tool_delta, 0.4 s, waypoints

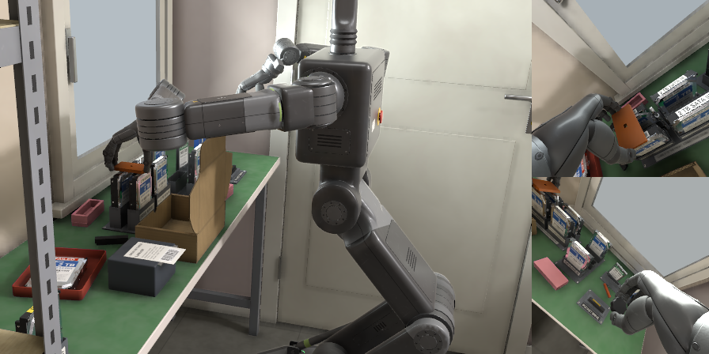R -27 461 1940, 0 100 0, -100 0 6, 26, tips 15 28 124, 21 68 125, 4 69 125, -13 64 122, -27 66 110. L -325 525 1528, 0 100 0, 98 0 -21, 75, tips 15 -4 124, 21 -94 125, 4 -94 125, -13 -88 121, -28 -90 109. Base. Camera 1452, 2 33 94, 100 -5 0

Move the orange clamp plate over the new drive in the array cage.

R500500500500500500485t502518495i500489497m501493498r500500500l500500500 L516500477500500500485t501475499i500515500m500509499r500500500l500500500 B500500500
